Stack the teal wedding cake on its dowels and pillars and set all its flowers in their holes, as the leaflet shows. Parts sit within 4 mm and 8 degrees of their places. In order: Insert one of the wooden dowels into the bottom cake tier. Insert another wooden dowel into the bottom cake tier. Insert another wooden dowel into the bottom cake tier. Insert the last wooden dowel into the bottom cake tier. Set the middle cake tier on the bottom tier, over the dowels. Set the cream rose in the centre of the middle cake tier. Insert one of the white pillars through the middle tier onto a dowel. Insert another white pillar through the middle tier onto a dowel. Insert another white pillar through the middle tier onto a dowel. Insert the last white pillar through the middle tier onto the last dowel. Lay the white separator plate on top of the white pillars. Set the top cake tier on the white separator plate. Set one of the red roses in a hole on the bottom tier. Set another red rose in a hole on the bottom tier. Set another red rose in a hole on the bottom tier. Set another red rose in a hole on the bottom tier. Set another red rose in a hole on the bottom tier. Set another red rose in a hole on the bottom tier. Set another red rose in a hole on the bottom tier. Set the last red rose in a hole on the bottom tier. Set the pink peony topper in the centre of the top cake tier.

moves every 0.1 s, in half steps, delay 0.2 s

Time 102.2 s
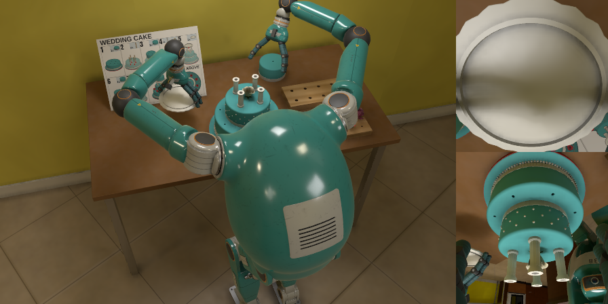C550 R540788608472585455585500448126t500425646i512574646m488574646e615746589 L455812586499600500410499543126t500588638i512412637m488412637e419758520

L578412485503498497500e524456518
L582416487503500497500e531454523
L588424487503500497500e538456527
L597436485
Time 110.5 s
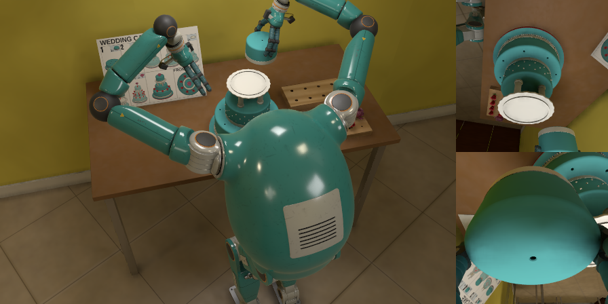C550 R533768612466593488536501407117t500433646i512566647m488566647e617732584 L472758554530594516453500588126t500602626i512398629m488398628e409740498

R459488394501468498500e477484501
R461500399501470498500e474486502 Le501494496
R464506409500470500500e471492505
R475506435498478499500e477496505
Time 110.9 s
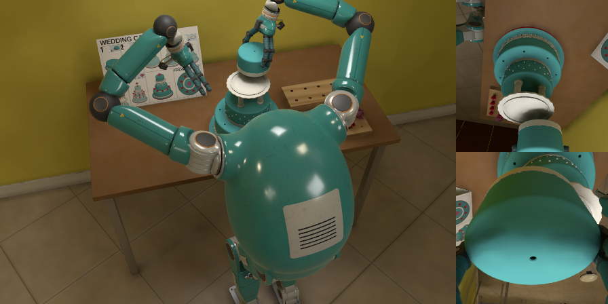C550 R525765589472594481558501418117t500433646i512566647m488566647e614729584 L472759554530594516453500588126t500602626i512398629m488398628e409740498

R483504461498486499500e484498503
R493500483e491498501
hold
hold
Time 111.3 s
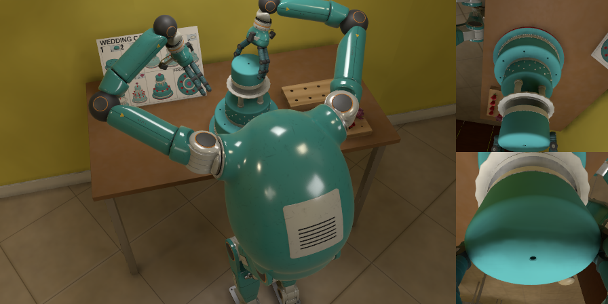C550 R520767576476594476569500428117t500433646i512566647m488566647e608728585 L472759554530594516453500588126t500602626i512398629m488398628e409739497

hold
R503504503
R503514503501500498500
R503518503
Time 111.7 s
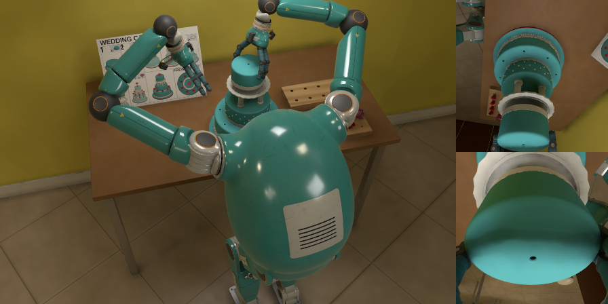C550 R520767576476594476569500428117t500433646i512566647m488566647e608728585 L472758554530594516453500588126t500602626i512398629m488398628e409739497

R502516501
R502514501
R502510501
R502504501
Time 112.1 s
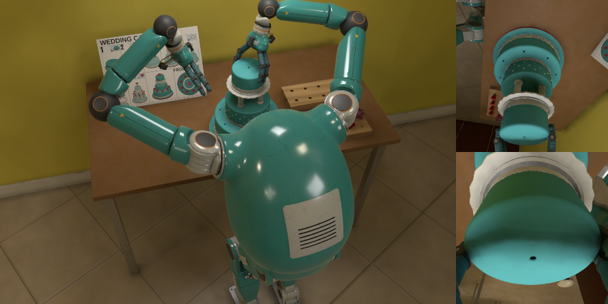C550 R521772576477594476569499428117t500433646i512566647m488566647e609729586 L472758554530594516453500588126t500602626i512398629m488398628e409739497

hold
hold
R500510500503500499500t500517503i500486503m500486503 L487502496500498500500
Rt500499500i500500501m500500501 L468506490500494500500
Rt500498500i500501500m500501500 L437510480500488500500
